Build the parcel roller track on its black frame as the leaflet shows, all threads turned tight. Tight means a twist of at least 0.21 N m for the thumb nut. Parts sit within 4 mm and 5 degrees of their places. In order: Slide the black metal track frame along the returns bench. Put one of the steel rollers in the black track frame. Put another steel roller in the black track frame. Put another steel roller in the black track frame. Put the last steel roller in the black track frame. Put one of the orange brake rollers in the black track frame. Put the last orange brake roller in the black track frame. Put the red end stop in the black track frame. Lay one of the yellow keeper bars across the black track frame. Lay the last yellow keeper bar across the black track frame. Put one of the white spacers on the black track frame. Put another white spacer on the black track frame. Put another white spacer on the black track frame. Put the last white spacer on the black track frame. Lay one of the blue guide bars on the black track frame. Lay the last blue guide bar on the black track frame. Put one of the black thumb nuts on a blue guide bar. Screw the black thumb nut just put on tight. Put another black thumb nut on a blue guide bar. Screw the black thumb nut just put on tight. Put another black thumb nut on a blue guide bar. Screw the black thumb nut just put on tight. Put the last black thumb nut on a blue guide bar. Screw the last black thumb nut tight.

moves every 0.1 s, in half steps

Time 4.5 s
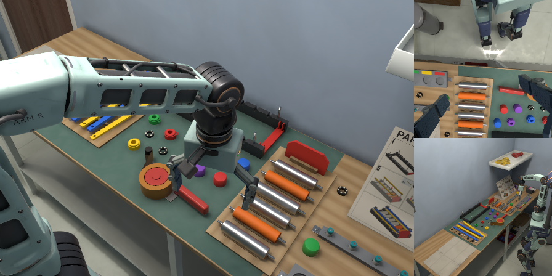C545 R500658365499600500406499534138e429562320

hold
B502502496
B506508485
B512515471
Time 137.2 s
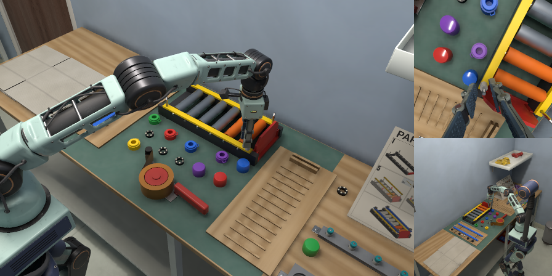C545 R533707459499600500496499600026e462617410

R444470506
R422484508500504500500
R404494513500506500500e459428481
R399498523500506502500
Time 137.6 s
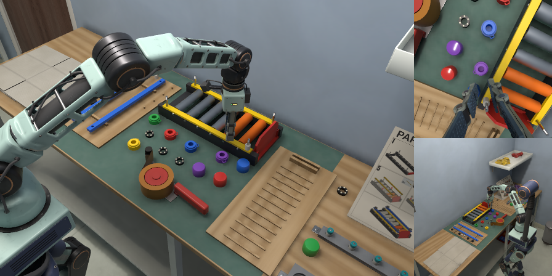C545 R517702461500600500499500600025e454601407

R401500531500506502500
R403504543500506502500
R403504551500506502500
R408502555500506502500
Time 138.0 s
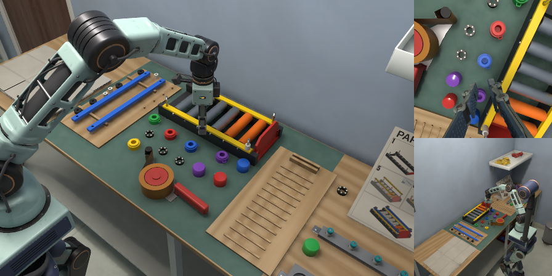C545 R495703470499600500504500600025e445592410

R410502557500506500500
R410504555500506500500e471486527
R410504557500506502500
R408504557500506502500
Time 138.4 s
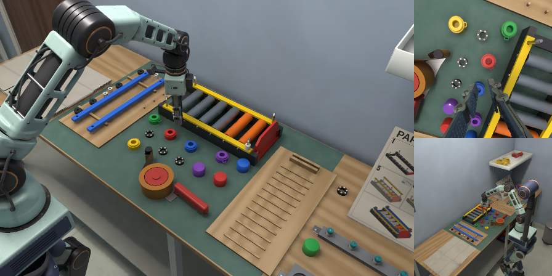C545 R475703482499600500509500600025e438588416

R410502557500506500500
R410502557500506500500
R408504557500508502500
R408504557502508502500
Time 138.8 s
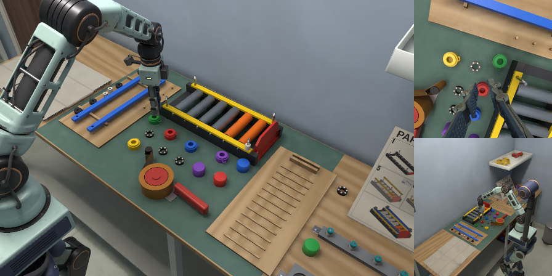C545 R455704495499600499514501599025e430587425

R408504557502506500500e471506535
R410506561500506500500
R416510565500506502500
R420512570500506502500
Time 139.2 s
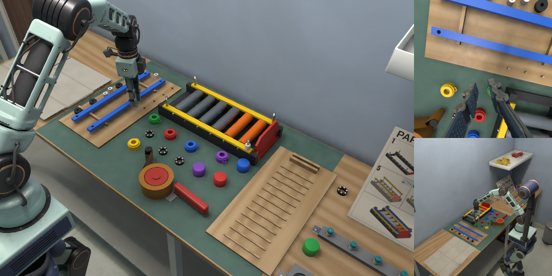C545 R436705508499600499519501598025e423590434

R422516572502506500500
R426520574502506500500
R424520578502506500500
R428522576500506500500
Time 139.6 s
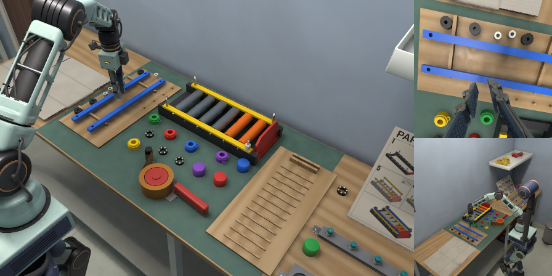C545 R419709524499600499524501597025e415598447

R426520576500506500500e466556555
R430520572502506500500
R442516562502504500500
R457512545502504500500
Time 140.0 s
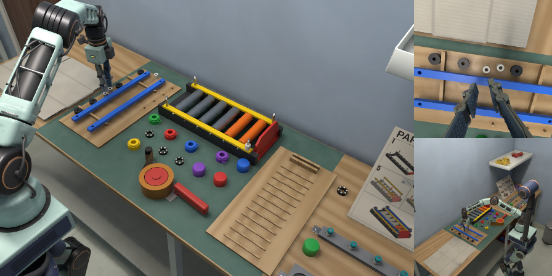C545 R405713539499600499528502596025e407611459

R471508531
R486504512
hold
hold
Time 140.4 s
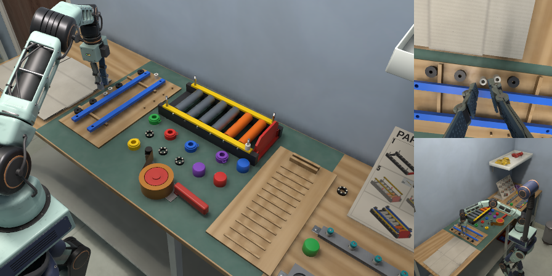C545 R401715543499600499529501596025e404614461

hold
R502508500500504500500
R502518500500510500500
R502530500500514500500
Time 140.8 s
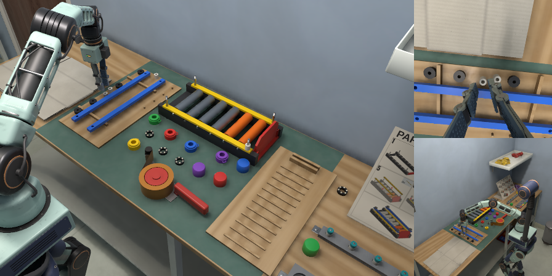C545 R401716543499600499532501595025e404615462

R502538498500514500500
R500536500
R500530500500504500500
R500522500
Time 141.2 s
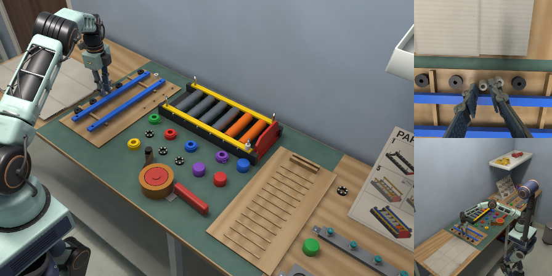C545 R401724543499600499539501592025e404618463

R500512500
R500504500
hold
hold
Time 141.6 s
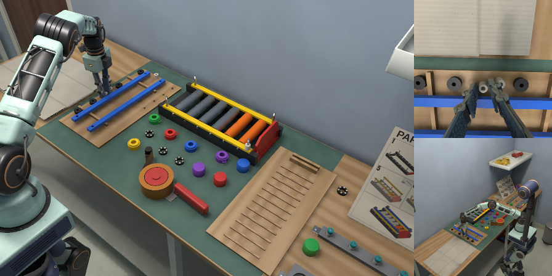C545 R401726543499600499539501592025e404619464

R500500500500500500475
hold
hold
hold
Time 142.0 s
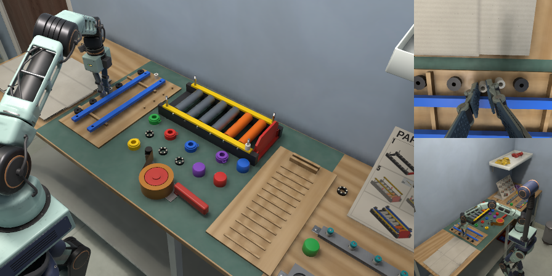C545 R401726543499600499539501592016e404619464

hold
hold
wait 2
R502490500
R502478500
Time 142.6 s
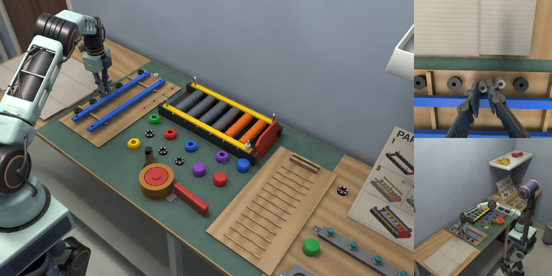C545 R401725543499600499539501592016e404619463

R510460496
R522446489
R541434481502500500500
R557428472e535448461
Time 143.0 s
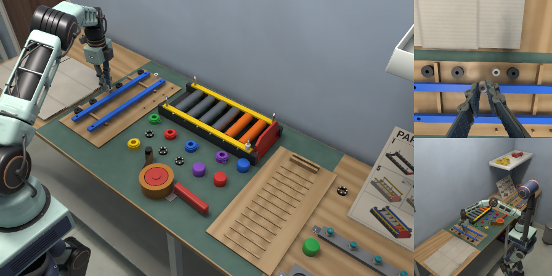C545 R406714541499600500539500592016e406611459

R571428468
R577434466
R583446463500500500500
R587460459
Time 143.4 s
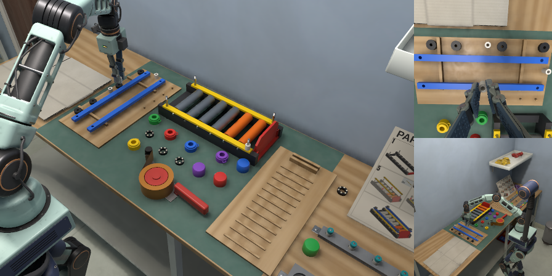C545 R423700533499600501539499592016e414601450

R593470457
R597480457502500498500
R603486455e545486461
R601490455
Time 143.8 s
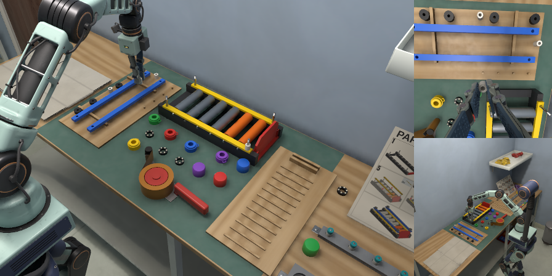C545 R444695524500600503539497592016e423596441

R597496457
R589504461
R569514470502500498500
R545520481
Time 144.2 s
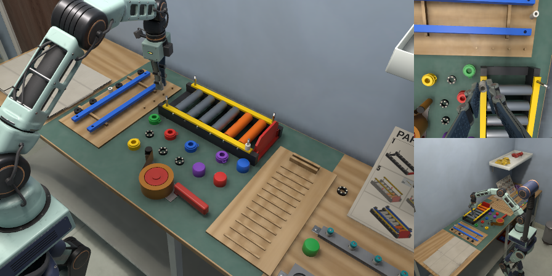C545 R463695516500600504539497592016e431597436

R522520489
R508516496
R502510500
hold
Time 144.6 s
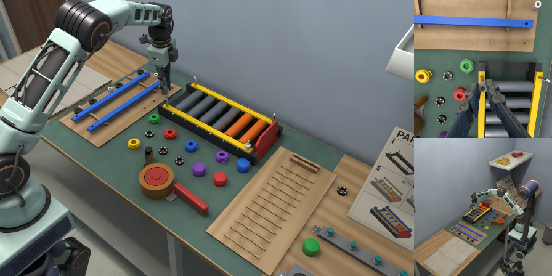C545 R466699514500600504539496592016e432598436

hold
hold
R498506498
R498514498
R500518500
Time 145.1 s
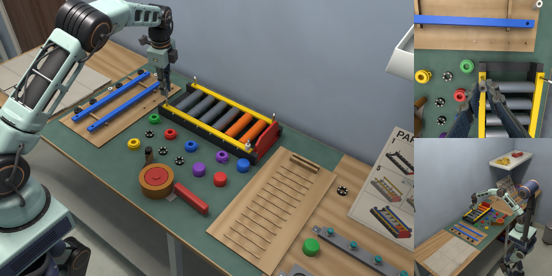C545 R465700514501600504539496592016e432598436

R500518502
R498516500
R498516496
R498516498
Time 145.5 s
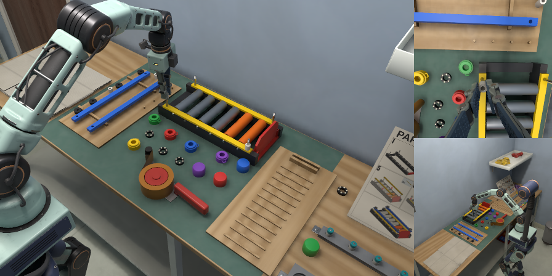C545 R465704514501600504539496592016e433599437

R498518498
R498514498
hold
hold
